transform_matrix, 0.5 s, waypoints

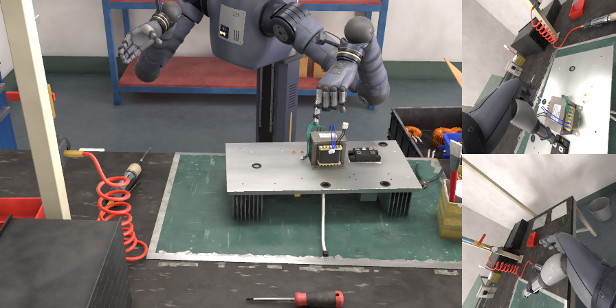R 490 8 302, 53 83 -16, 79 -55 -25, 96, tips 15 -12 123, 21 106 124, 4 106 125, -13 107 122, -28 104 102. L 324 599 239, 6 13 -99, -99 -9 -7, 72, tips 15 13 123, 15 -106 124, 6 -44 74, -10 -40 66, -22 -39 60. Camera 1378 1406 887, -57 -64 -50, -74 67 -1
right matrix: 0.303 0.793 0.529 0.490 -0.005 -0.554 0.833 0.008 0.953 -0.255 -0.164 0.302; gripper: 0.096; thumb: 0.015 -0.012 0.123; index: 0.021 0.106 0.124; middle: 0.004 0.106 0.125; ring: -0.013 0.107 0.122; little: -0.028 0.104 0.102
left matrix: 0.100 -0.993 0.056 0.324 -0.987 -0.092 0.135 0.599 -0.129 -0.069 -0.989 0.239; gripper: 0.072; thumb: 0.015 0.013 0.123; index: 0.015 -0.106 0.124; middle: 0.006 -0.044 0.074; ring: -0.010 -0.040 0.066; little: -0.022 -0.039 0.060

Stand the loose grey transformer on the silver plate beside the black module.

left matrix: 0.120 -0.975 0.188 0.332 -0.957 -0.063 0.284 0.609 -0.265 -0.214 -0.940 0.277; index: 0.015 -0.106 0.123; ring: -0.010 -0.040 0.065; little: -0.021 -0.039 0.059
